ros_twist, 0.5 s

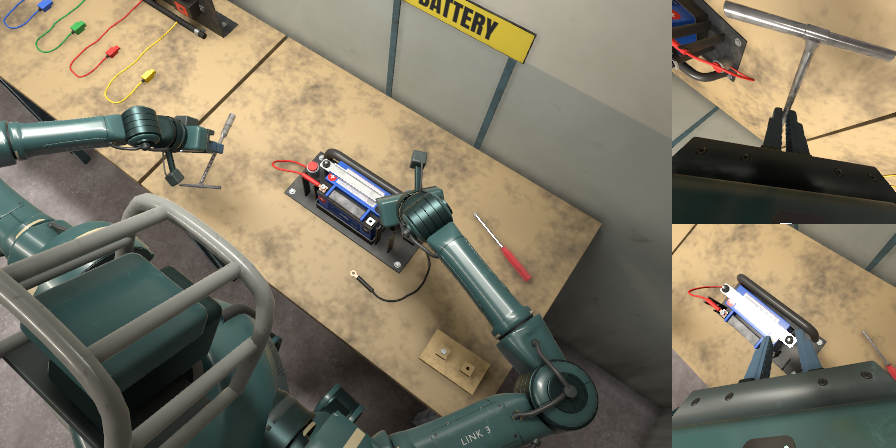R 511 -26 963, 37 43 -82, 76 -65 0, 32. L 399 376 907, 49 -13 -86, -35 88 -33, 7. Base. Camera 115 -216 1861, 29 26 -92, 61 -79 -4

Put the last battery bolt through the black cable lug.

right_twist: {linear: {x: 0.000, y: 0.000, z: 0.000}, angular: {x: 0.00, y: 0.00, z: 0.00}}
right_gripper: {position: 0.032}
left_twist: {linear: {x: -0.012, y: 0.092, z: -0.148}, angular: {x: 0.61, y: 0.05, z: -0.64}}
left_gripper: {position: 0.000}
cmd_vel: {linear: {x: 0.000, y: 0.000}, angular: {z: 0.000}}
